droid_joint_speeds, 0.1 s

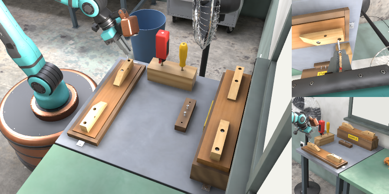R joints -15 -22 127 -1 44 0, 519 126 117, 50 13 -86, -26 96 0, 8. Camera 1087 -575 800, -39 56 -73, 84 54 -3

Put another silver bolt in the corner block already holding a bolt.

[-0.01, 0.02, 0.06, -0.01, -0.08, 0.01, 1.00]
